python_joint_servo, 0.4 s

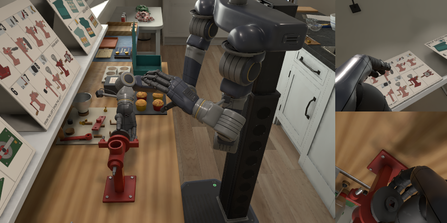R joints -36 25 16 84 41 -84 121, 467 151 165, 10 99 0, -4 0 -100, 62, tips 14 10 125, 21 86 126, 4 87 125, -12 80 122, -27 81 109. L joints 31 1 34 130 108 -90 -44, 343 234 381, 71 -58 -40, -34 21 -92, 96, tips 15 12 123, 21 -106 124, 4 -106 125, -13 -107 122, -28 -104 102. Torso joints 608. Base. Camera 434 959 781, -14 -83 -54, -99 16 2
right.servo_j([-0.623, 0.442, 0.287, 1.461, 0.707, -1.460, 2.108])
right.gripper.move(0.062)
right.move_thumb(0.014, 0.010, 0.125)
right.move_index(0.021, 0.086, 0.126)
right.move_middle(0.004, 0.087, 0.125)
right.move_ring(-0.012, 0.080, 0.122)
right.move_little(-0.027, 0.081, 0.109)
left.servo_j([0.535, 0.018, 0.598, 2.270, 1.883, -1.578, -0.774])
left.gripper.move(0.096)
left.move_thumb(0.015, 0.012, 0.123)
left.move_index(0.021, -0.106, 0.124)
left.move_middle(0.004, -0.106, 0.125)
left.move_ring(-0.013, -0.107, 0.122)
left.move_little(-0.028, -0.104, 0.102)
torso.move(0.608)
base.move(0.000, 0.000, 0.000)

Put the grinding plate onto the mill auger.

right.servo_j([-0.633, 0.452, 0.280, 1.456, 0.689, -1.450, 2.131])
right.gripper.move(0.047)
right.move_thumb(0.016, 0.048, 0.116)
right.move_index(0.020, 0.063, 0.123)
right.move_middle(0.005, 0.072, 0.122)
right.move_ring(-0.012, 0.076, 0.121)
right.move_little(-0.027, 0.082, 0.109)
